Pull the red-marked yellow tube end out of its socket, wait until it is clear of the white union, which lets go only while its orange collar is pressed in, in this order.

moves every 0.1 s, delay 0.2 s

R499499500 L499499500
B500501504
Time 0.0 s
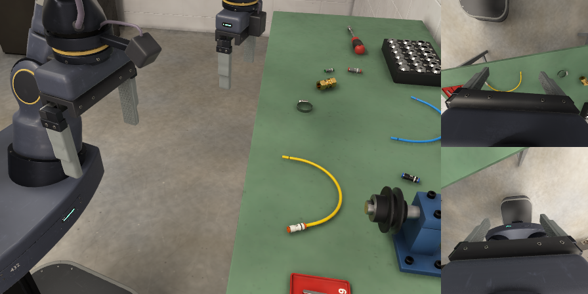C539 R461583350500600500458500409110e387522324 L508594421500600500542500591110e435526450

B502502515
B503504529
R499500500 B504506543
B506509556
B507510565
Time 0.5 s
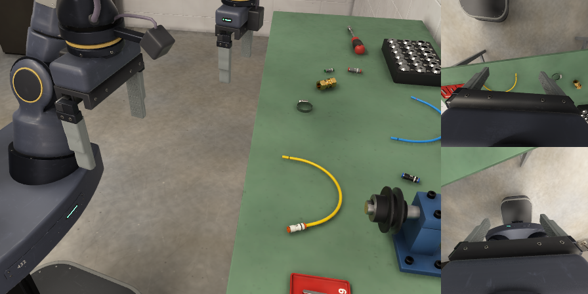C539 R464583355500600500463500407110e390522325 L507594429500600500537500593110e434526452

B507511573
B507511575
B507511576
B507511572
B507510566
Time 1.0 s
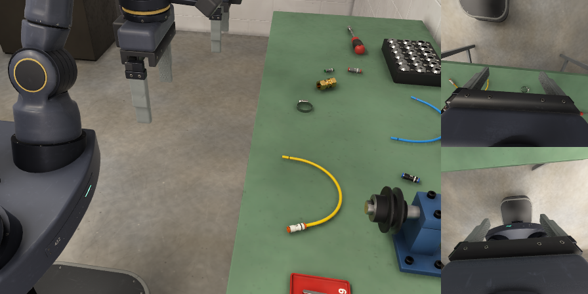C539 R475583382500600500487500401110e410522334 L498594465500600500513500599110e422526468

B506509557
B504507545
B503505531
B502502516
hold
